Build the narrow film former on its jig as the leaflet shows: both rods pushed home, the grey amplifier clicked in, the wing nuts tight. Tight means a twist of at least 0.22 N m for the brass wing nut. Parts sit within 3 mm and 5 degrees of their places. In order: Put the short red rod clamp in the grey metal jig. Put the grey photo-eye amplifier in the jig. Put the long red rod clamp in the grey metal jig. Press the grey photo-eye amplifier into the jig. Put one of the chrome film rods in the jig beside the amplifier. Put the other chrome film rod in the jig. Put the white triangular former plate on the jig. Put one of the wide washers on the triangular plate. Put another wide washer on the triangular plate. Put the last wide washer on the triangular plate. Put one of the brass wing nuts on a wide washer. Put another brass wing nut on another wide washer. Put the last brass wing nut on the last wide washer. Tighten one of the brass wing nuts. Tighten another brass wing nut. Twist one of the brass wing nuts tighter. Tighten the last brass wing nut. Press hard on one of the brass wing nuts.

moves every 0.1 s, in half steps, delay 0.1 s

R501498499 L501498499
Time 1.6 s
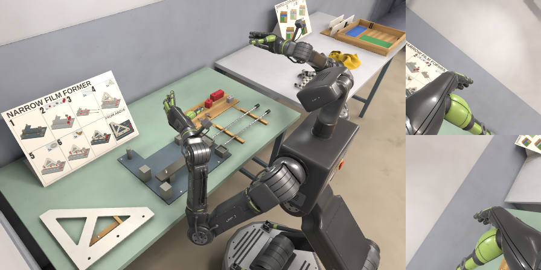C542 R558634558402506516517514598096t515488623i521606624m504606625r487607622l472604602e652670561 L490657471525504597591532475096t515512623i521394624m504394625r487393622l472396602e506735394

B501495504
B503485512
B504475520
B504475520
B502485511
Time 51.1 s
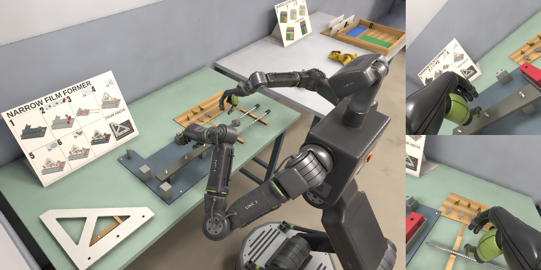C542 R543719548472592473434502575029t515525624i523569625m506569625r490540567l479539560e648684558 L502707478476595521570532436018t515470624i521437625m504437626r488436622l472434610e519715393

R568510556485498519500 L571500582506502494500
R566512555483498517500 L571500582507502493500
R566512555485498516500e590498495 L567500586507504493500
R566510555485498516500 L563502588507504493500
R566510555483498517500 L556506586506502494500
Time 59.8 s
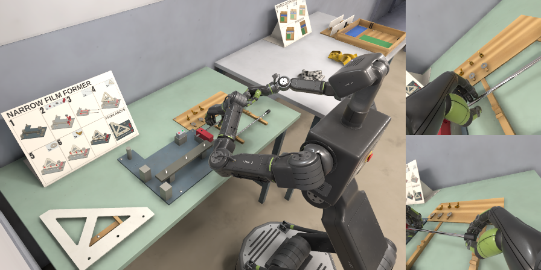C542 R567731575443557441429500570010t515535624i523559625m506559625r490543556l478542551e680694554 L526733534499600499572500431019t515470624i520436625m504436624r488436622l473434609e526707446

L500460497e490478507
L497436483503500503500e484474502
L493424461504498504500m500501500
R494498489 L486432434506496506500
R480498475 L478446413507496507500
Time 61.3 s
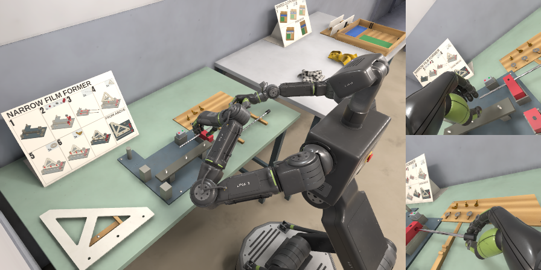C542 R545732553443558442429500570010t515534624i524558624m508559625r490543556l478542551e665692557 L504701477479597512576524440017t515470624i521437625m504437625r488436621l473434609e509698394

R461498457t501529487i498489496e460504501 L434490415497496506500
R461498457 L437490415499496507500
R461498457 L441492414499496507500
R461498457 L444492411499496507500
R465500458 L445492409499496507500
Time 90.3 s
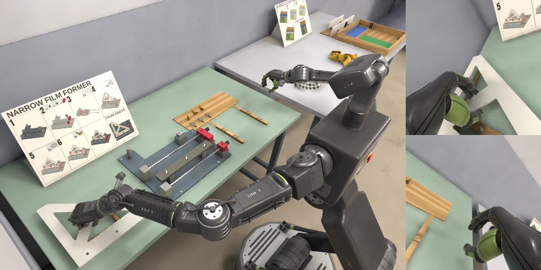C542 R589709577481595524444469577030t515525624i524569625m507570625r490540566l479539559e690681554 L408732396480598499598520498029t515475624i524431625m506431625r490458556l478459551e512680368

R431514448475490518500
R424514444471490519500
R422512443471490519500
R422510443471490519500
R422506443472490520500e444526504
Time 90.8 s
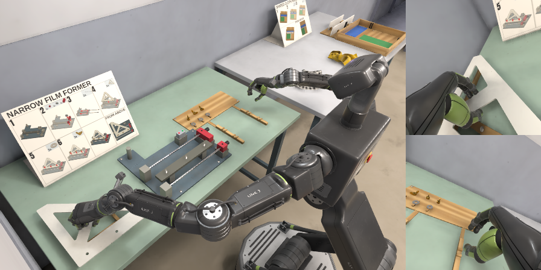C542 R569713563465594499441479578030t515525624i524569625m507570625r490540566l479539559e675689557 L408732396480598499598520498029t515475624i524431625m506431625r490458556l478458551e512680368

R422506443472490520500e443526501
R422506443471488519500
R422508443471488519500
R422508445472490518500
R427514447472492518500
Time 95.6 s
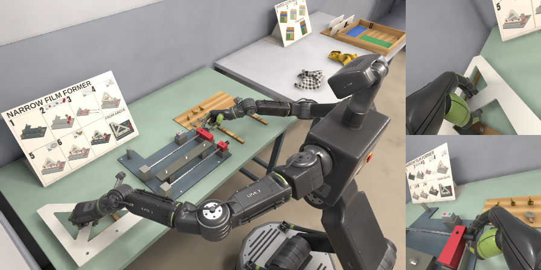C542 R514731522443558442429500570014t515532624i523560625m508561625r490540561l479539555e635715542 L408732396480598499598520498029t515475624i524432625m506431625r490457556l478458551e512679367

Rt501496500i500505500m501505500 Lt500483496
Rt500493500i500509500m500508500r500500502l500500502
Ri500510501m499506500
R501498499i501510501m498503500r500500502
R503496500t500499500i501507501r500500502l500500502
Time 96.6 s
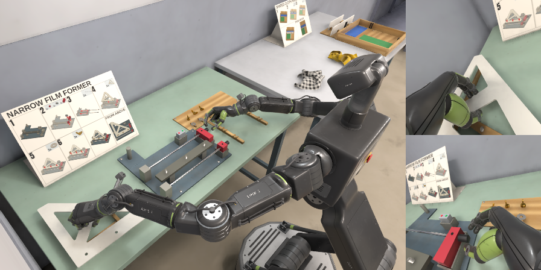C542 R520727528443558442429500570028t515525624i524568625m507569625r490540566l478539559e641712546 L408732396480598499598520498029t514476624i524432625m506431625r490457556l478458551e512679367

hold
Lt503483496
hold
R507496504501500499500
R526490516507504496500
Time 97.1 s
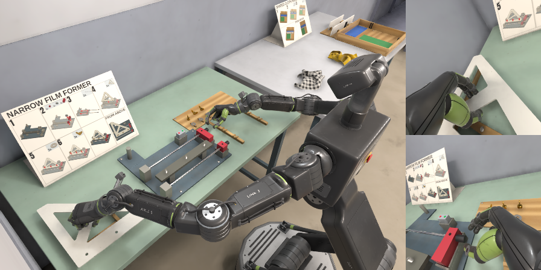C542 R520727528443558442429500570028t515525624i524568625m507569625r490540566l478539559e641711546 L408733396480598499598520498029t515476624i524432625m506431625r490457556l478458551e512679367

R546484530515506493500
R568478542524508487500
R582472553528508482500
R588470559529510481500
R588472559529510481500e557452527
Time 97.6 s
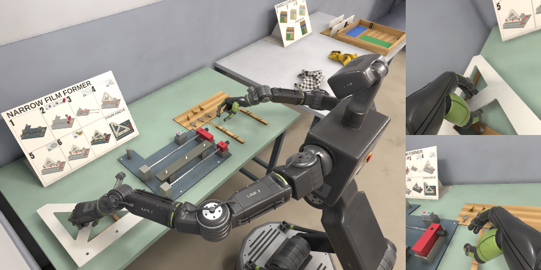C542 R540722542449577463435493575028t515525624i524568625m507569625r490540566l478539559e654704552 L408732396480598499598520498029t516476624i524432625m506431625r490457556l478458551e512679367

R588472559529510481500e559452523
R586472557529510481500e556454517
R586474557532510481500
R588474559532510481500
R588474559529510481500
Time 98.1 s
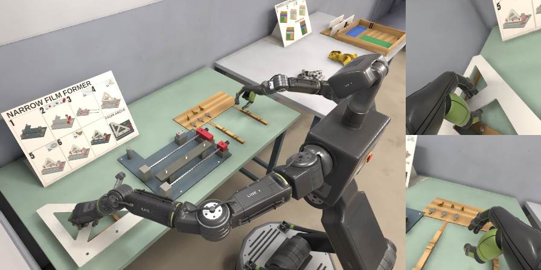C542 R563715559461592492440482578028t515525624i524568625m507569625r490540566l478539559e671693556 L408732396480598499598520498029t516476624i524432625m506431625r490457556l478458551e512679367

R586474557529510481500 Lt500483496m500506499
R586474557529510481500
R586474557529510481500
R585476559529510481500
R582478556529510481500
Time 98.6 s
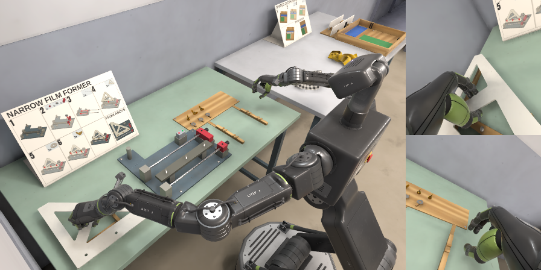C542 R584710574477596518443472577028t515525624i524568625m507569625r490540566l478539559e686684555 L408732396480598499598520498029t514475624i524432625m506431626r490457556l478458551e512679368

R568482545522508485500
R549486533517506491500
R526494516510504496500
Re500494500 Lt503483496
hold
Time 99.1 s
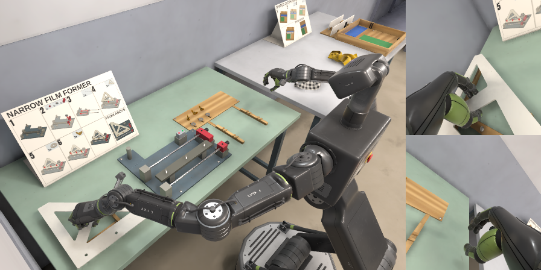C542 R595707582486594531444466576028t515525624i524568625m507569625r490540566l478539559e693680553 L408732396480598499598520498029t514475624i524432625m506431626r490457556l478458551e512679368

hold
L513472512
L520452525
L528440535499500499500
L531440540
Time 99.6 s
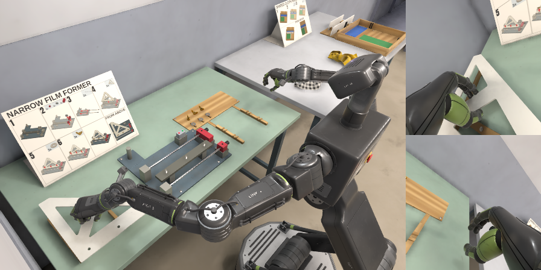C542 R595707582485594531445466576028t515525624i524568625m507569625r490540566l478539559e693680553 L412724402481598499598519498029t515476624i524432625m506431626r490457556l478458551e513677366

R503498500 L537448551
L544458558
L551470568500500497500e497490503
L554482574e495492509
L556492578
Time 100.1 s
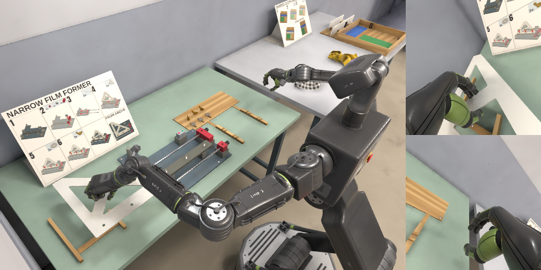C542 R595707582485594531445466576028t515525624i524568625m507569625r490540566l478539559e693680553 L423717417481598498598519498029t515475624i524432625m506431626r490457556l478458551e513675365

L557494579
L557494579
L557494579
L556494578
L556494578
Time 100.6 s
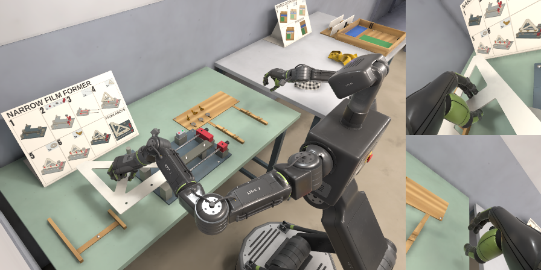C542 R595707582485594531444466576028t515525624i524568625m507569625r490540566l478539559e693680553 L437717438481598499598519499029t515476624i524432625m506431626r490457556l478458551e510677372

L557496579
L557496576e483506550
L556494578e483502556
L554494576
L554498574
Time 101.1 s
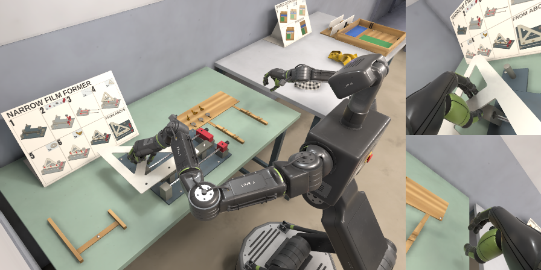C542 R595707582485594531445466576028t515525624i524568625m507569625r490540566l478539559e693680553 L453717462481598499598519499029t515476624i524432625m506431626r490457556l478458551e506679385

L550504567
L545508560
L539512551t500483496
L532514542
L525512532
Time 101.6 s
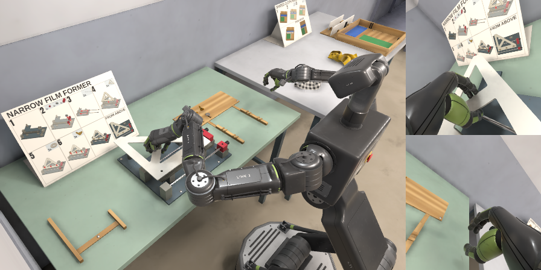C542 R595707582485594531445466576028t515525624i524568625m507569625r490540566l478539559e693680553 L463721476481598499598519498029t515476624i524432625m506431626r490457556l478458551e504683399

L516506515
hold
L501496499
hold
Lt502483495m500507497
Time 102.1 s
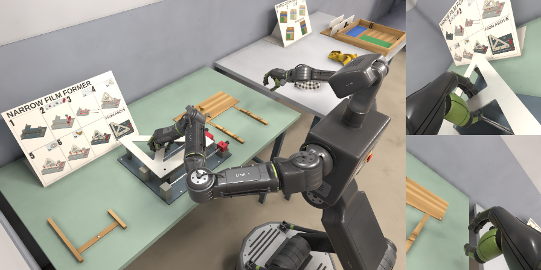C542 R595707582485594531445466576028t515525624i524568625m507569625r490540566l478539559e693680553 L464722478481598499598519499029t514476624i524432625m506431626r490457556l478458551e504684401

L503496500499498499500
L503496500496496499500
L501496501496496499500
L501496501496496499500
hold
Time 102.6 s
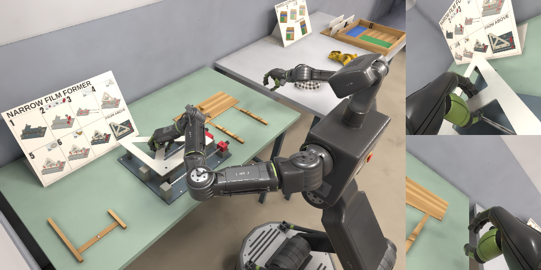C542 R595707582485594531445466576028t515525624i524568625m507569625r490540566l478539559e693680553 L464722478482598495598518501029t515475624i524432625m507431625r490457556l478458551e504684404

L501496499
hold
hold
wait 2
L503496497
hold
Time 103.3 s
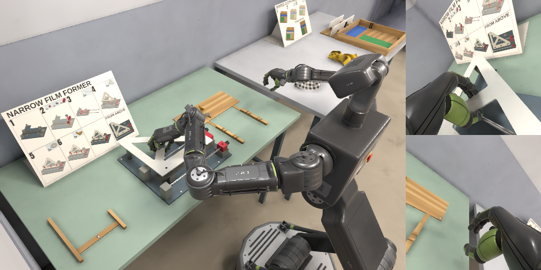C542 R595707582485594531445466576028t515525624i524568625m507569625r490540566l478539559e693680553 L464723478482598495598518501029t515475624i524432625m507431625r490457556l478458551e504684404

hold
hold
L500494497503502500500e498494496
L500494497504502501500e498492490
L501494496504502501500
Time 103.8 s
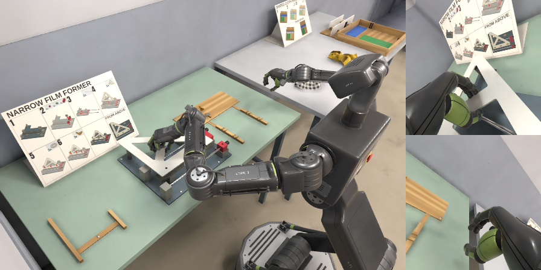C542 R595707582485594531445466576028t515525624i524568625m507569625r490540566l478539559e693680553 L464722478481598497598519500029t515475624i524432625m507431625r490457556l478458551e504684402

L503496497506502500500
hold
hold
L501494499
hold
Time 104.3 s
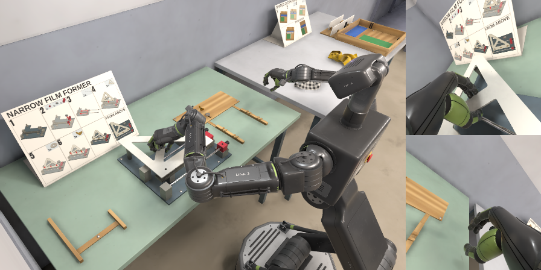C542 R595707582485594531445466576028t515525624i524568625m507569625r490540566l478539559e693680553 L464723478481598499598519500029t515475624i524432625m507431625r490457556l478458551e504684401

hold
L501500499497500500500
L501504499t503483496m499506498
L503506500
L503506500
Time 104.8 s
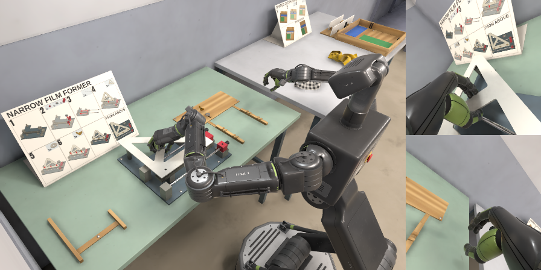C542 R595707582485594531445466576028t515525624i524568625m507569625r490540566l478539559e693680553 L464724478481598498598519500029t516476624i524432625m506431625r490457556l478458551e504684402

hold
hold
hold
L501498499497500500500
L501502499
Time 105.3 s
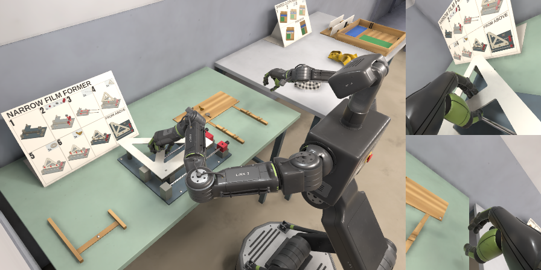C542 R595707582485594531445466576028t515525624i524568625m507569625r490540566l478539559e693680553 L464725478481598497598519499029t516476624i524432625m506431625r490457556l478458551e504685402

L501502499496500499500
L501502499496500499500
hold
Lt501483495m500506498
hold
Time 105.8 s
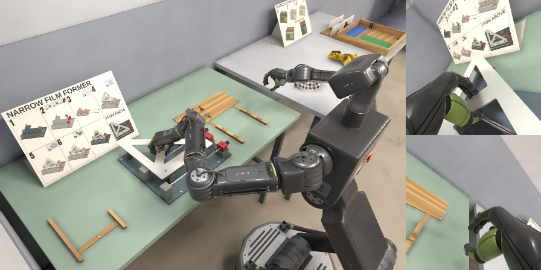C542 R595707582485594531445466576028t515525624i524568625m507569625r490540566l478539559e693680553 L464726478481598495598519499029t516476624i524432625m506431625r490457556l478458551e504685403

hold
L503498497t500491498i499504499m500503499
Lt501500500i500501500m499500500
L501496499t500502500i500498500m500498500
Lt500504500i500496500m500496500
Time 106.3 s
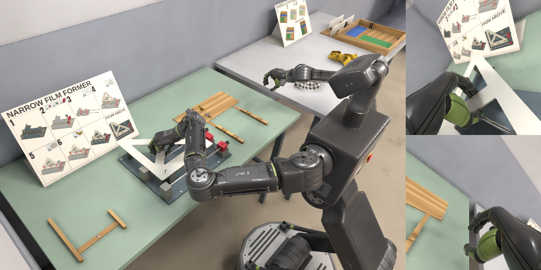C542 R595707582485594531445466576028t515525624i524568625m507569625r490540566l478539559e693680553 L464726478481598495598519499032t516477624i524430626m506430625r490457556l478458551e504685403

Lt500506500i500493500m500494500r500501502l500501502
Lt500505500r500502506l500501504
Lt500503500i500497500m500498500r500501504l500501503
Ll501501505
L501490499t499502500r500501505
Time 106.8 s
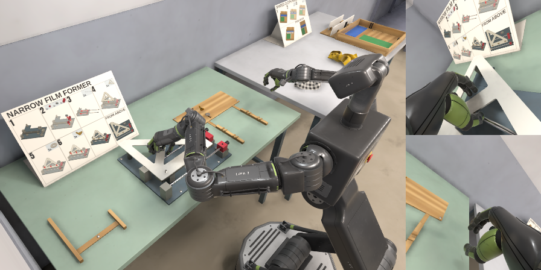C542 R595707582485594531445466576028t515525624i524568625m507569625r490540566l478539559e693680553 L464726478482598495598518499042t516481624i524424626m506424625r490459560l478460555e504685403

L501474499i500501500r500501505l501501504
L501454499t499500500r500501505l500500502
L501440499t500499500r500500502l500500501
L501442499
L501452499
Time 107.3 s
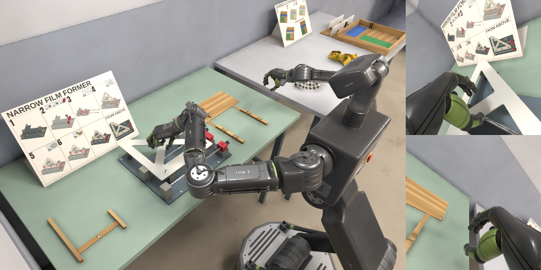C542 R595707582485594531445466576028t515525624i524568625m507569625r490540566l478539559e693680553 L464715478482598495598518499043t515482624i524425626m506424625r490460566l479461559e504681404

L501470499
hold
hold
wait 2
B500500501
B501500507
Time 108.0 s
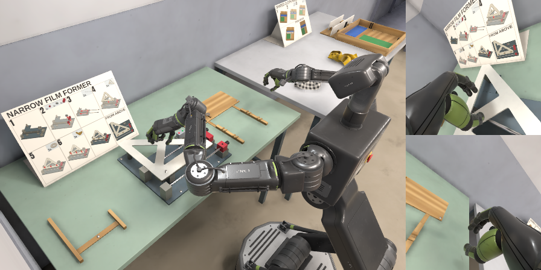C542 R595707582485594531444466576028t515525624i524568625m507569625r490540566l478539559e693680553 L464711478482598495598518499043t515482624i524425626m506424625r490460566l479461559e504680404

B502499518
L500498497 B504498532
B506497544
B508497556
B509497564
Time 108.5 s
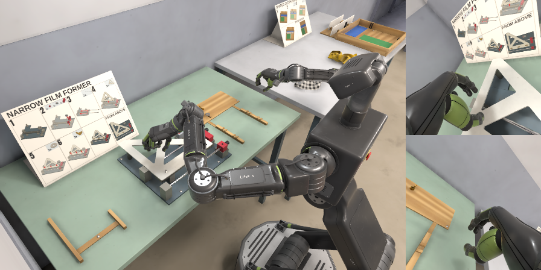C542 R575707579481594529435466568028t515525624i524568625m507569625r490540566l478539559e676680563 L459711458483598492598518512043t515482624i524425626m506424625r490460566l479461559e508680391

B509496570
B510496575
B510496577
B510496576
B510496573
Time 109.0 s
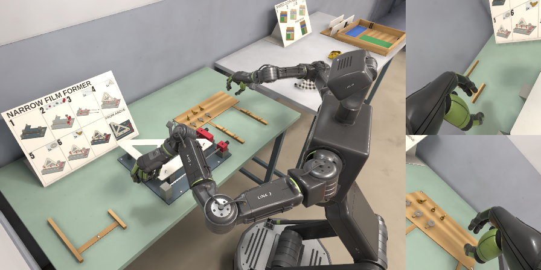C542 R540707566475594524420466550028t515525624i524568625m507569625r490540566l478539559e637680576 L456711421485598488592518535043t515482624i524425626m506424625r490460566l479461559e522680364

B509497568
B508497560
B507497549
B505498537
R503498500500500500500 B503499525
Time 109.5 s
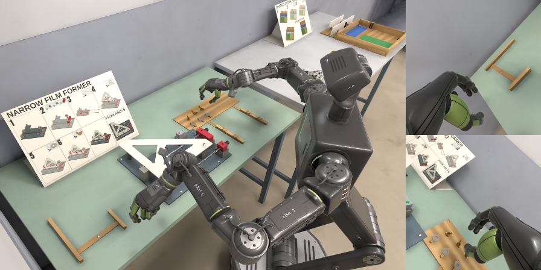C542 R510707547470594517411466531028t515525624i524568625m507569625r490540566l478539559e606680578 L461711387488598485582518555043t515482624i524425626m506424625r490460566l479461559e537680348

B501499512
hold
hold
R501498501
hold
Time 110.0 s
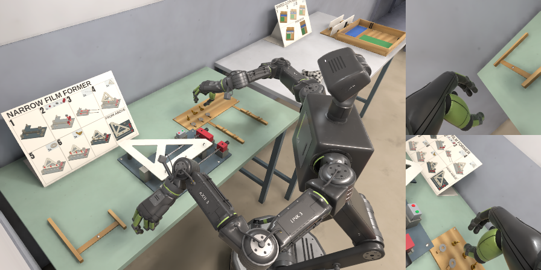C542 R507707544470594516410466528028t515525624i524568625m507569625r490540566l478539559e603680578 L463711382488598485580518557043t515482624i524425626m506424625r490460566l479461559e539680346

hold
hold
hold
Rt500498501i500504501m500498499
Rt499488502i498515502m499486490
Rt500475502i495527501m499477472
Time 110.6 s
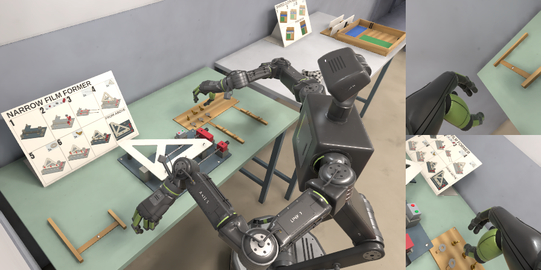C542 R507707544470594516410466528036t514518626i523578627m506559618r490540566l478539559e603680578 L463711382488598485580518557043t515482624i524425626m506424625r490460566l479461559e539680346

Rt500468499i495528499m499478461
Rt501475497i494522496m501492465
Ri496511497m501498482
Rm501499492
Rm500499495
